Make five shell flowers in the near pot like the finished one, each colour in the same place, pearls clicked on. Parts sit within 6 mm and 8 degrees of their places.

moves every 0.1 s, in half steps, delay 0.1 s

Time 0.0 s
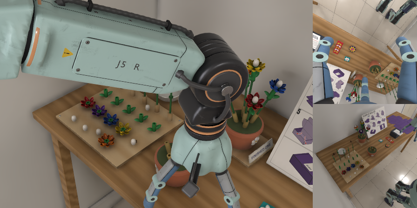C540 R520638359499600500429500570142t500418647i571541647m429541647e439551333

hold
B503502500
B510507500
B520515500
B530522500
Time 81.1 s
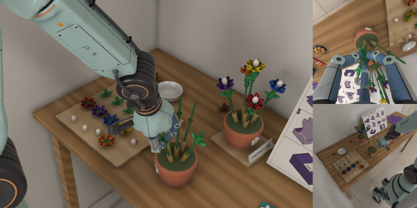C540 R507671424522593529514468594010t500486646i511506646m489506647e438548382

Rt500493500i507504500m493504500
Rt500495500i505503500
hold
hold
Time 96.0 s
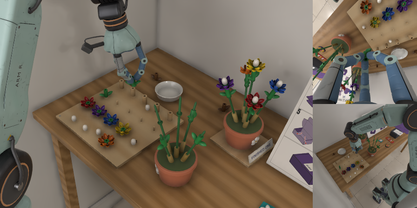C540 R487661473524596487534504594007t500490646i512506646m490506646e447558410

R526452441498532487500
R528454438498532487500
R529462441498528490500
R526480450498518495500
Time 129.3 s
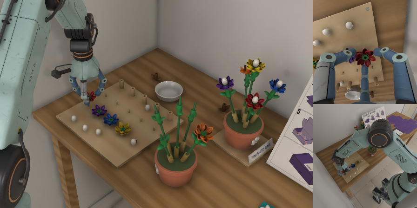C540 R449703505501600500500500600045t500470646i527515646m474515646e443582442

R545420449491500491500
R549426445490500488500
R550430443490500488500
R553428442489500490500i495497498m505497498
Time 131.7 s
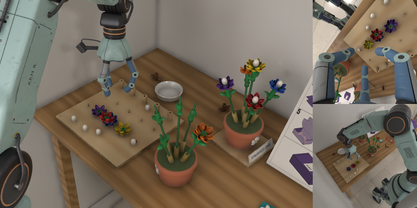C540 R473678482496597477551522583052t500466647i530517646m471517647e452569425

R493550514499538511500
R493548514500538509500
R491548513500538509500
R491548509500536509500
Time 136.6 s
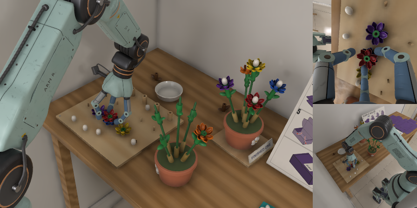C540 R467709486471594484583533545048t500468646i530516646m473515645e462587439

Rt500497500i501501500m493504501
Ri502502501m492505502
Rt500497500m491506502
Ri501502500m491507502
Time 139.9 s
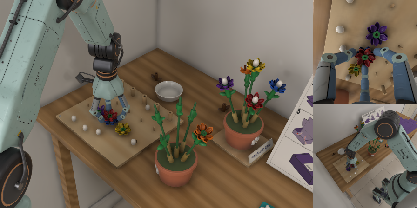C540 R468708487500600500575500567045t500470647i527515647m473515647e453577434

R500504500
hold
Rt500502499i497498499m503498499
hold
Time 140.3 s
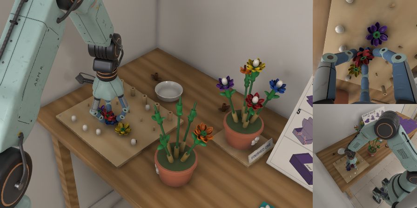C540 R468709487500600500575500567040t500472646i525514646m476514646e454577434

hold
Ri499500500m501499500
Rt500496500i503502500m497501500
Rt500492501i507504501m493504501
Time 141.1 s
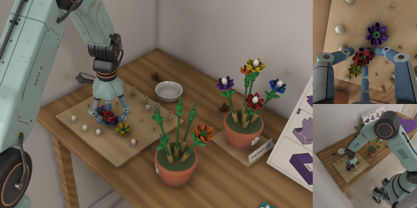C540 R467709487500600500575500567057t500464647i531518647m469518647e454577434

hold
R498500499
R495498497
R492498494
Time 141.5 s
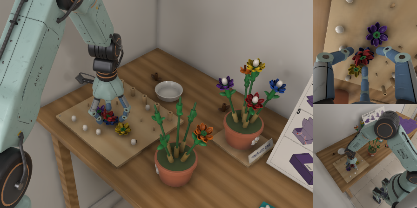C540 R467709487500600500575500567058t500463647i532519647m468519647e453577434

R490498493
R492498494
hold
hold
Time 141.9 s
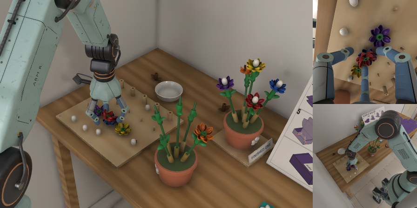C540 R466708486500600500575500567058t500463647i532519647m468519647e453576433

hold
R500478500
R502458501
R507458504500510500500
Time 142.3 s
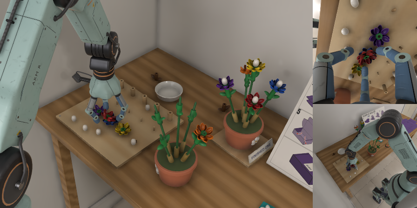C540 R466704486500600500575500567058t500463647i532519647m468519647e452573431

R516472508500520500500
R523486512498528499500
R526494516498532499500
R521504511500526500500
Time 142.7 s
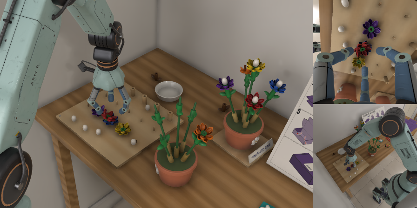C540 R470700488500600500586500551058t500463647i532519647m468519647e453573430

R514510507500518500500
R507514504500510500500
R504514502
R500512500
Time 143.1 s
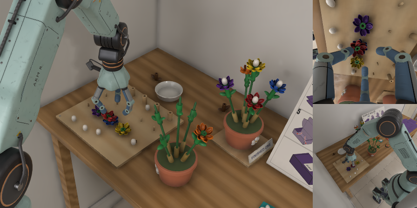C540 R472702489500600500590500543058t500463647i532519647m468519647e454575431

R500508500m501500500
R496494498497500505500t500501500
R495482497494500511500
R489488494490500519500
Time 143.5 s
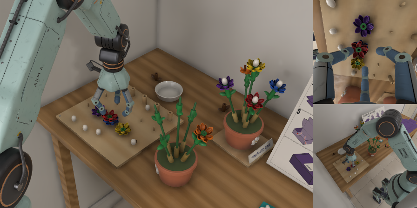C540 R471701489496600498590505543058t500463647i532519647m468519647e455575432

R486500493488500528500
R485506494488500528500
R488506496490500524500
R493504496493500514500
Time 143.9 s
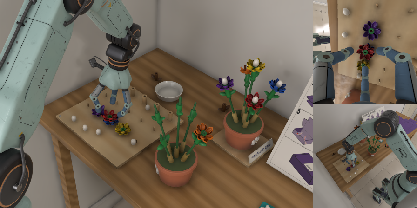C540 R468702487477597489587525542057t500463647i532519647m469519647e459580435

hold
hold
hold
R502508501505502491500
R504518502508506484500t500502499i498499499m502498499
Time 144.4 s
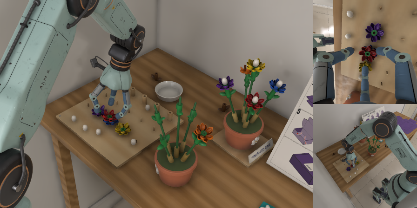C540 R467702487475596488587528542057t500463647i532519647m469519647e459581435

R500522500507506486500t500501500i499499500m501499500
R496522500505504491500t500501500i499499500m501499500
R498516499t500504499i495497499m505497499
R498512499t500501500i499499500m501500500
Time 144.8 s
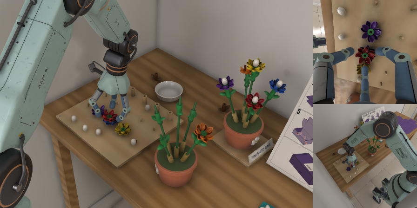C540 R468706487484598493590518540055t500465647i531518647m470518647e458580435

hold
hold
Rm499500500
Rm499500500
hold
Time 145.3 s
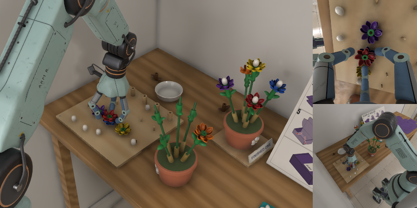C540 R467708487484599493590517539052t500466647i530517647m470517647e458580435

hold
Rt500505500i496498500m504497500
hold
Rt500505500i495498500m504498500
Rt500501500i498499500m501500500
Rt500502499i497498499m503498499
hold
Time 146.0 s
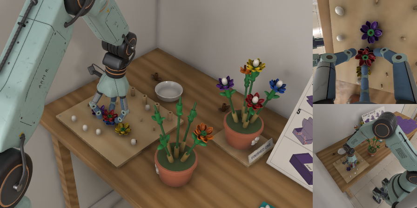C540 R467708487484599493590517539045t500470647i527515647m473516647e458580435

hold
hold
hold
hold
R501502498
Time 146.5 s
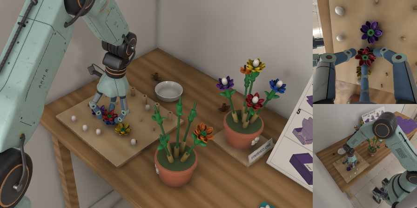C540 R467708487484599493590517539045t500470646i526515647m473515647e458580435

R499504497
R498504499
hold
hold
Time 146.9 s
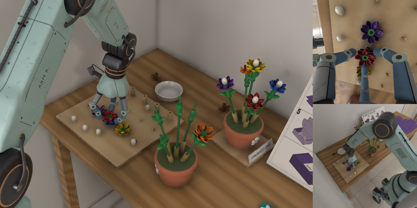C540 R467708487484599493590517539045t500470646i527515647m473515646e458580435

R500504500
hold
hold
Rt500502500
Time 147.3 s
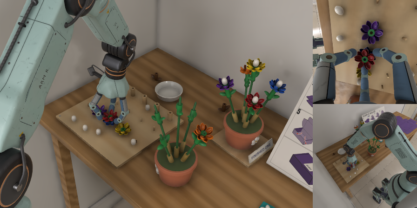C540 R467709487484599493590517539042t500471646i525514646m474514646e458581436

hold
hold
R500496500m502499500
R500492500
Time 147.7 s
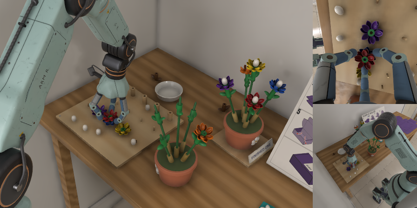C540 R467708487484599493590517539042t500471646i525514646m474514646e458581436

R500490500
R500490500m502499499
hold
hold
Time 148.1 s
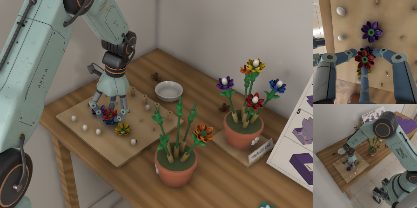C540 R467706487484599494590517539042t500471646i525514646m475514646e457580435

hold
R505478494500502500500
R514454487501506498500
R526434473502516496500
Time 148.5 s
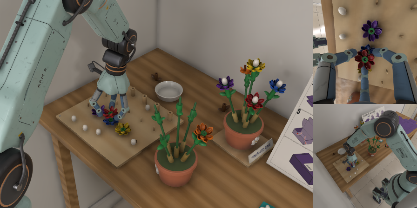C540 R468703486484599494591517538042t500471646i525514646m475514646e457579434

R532420460503526495500
R537416451504532493500
R539418448504534493500
R540420444504534493500
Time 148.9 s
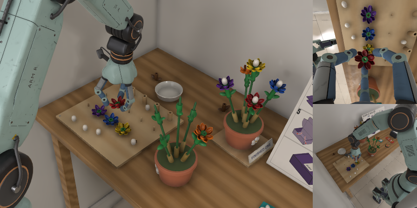C540 R476686477488599500597512520042t500471646i525514646m475514646e455567420

R540422444504534493500
R541422443504534493500
R540422440504534493500
R542422441504534493500
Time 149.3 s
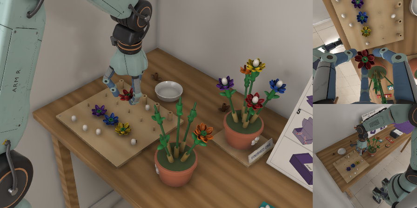C540 R486666464495600506599506491042t500471646i525514646m475514646e449554399

R542424441504534493500
R544430442503530495500
R542440445503526495500
R533466459500518496500
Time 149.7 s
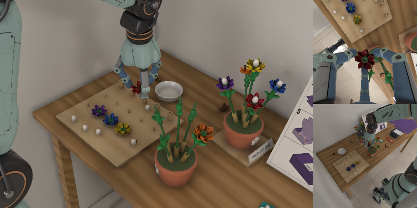C540 R495651451501599510595502469042t500471646i525514646m475514646e441550386

R520494474
R513504489498502499500
hold
hold
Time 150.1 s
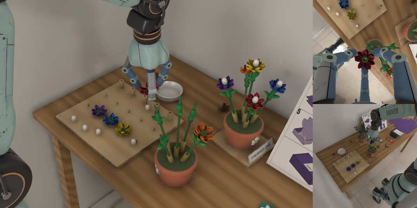C540 R499650447503599510594501465042t500471646i525514646m475514646e441549385

hold
R501520521
R502538535502500501500
R508544524
R511538501
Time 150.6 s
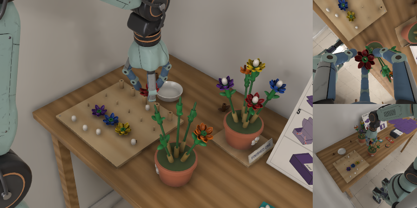C540 R499656452502599510594501465042t500471646i525514646m475514646e445551390

R509530491
R506524492
R507522495
R509524496
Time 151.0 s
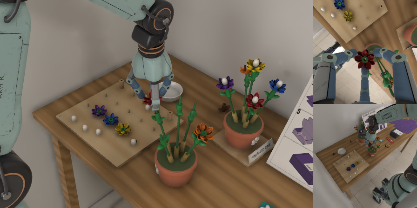C540 R501662451502599510594502465042t500471646i525514646m475514646e448552392

R507522495
R505518494
R502510496
hold
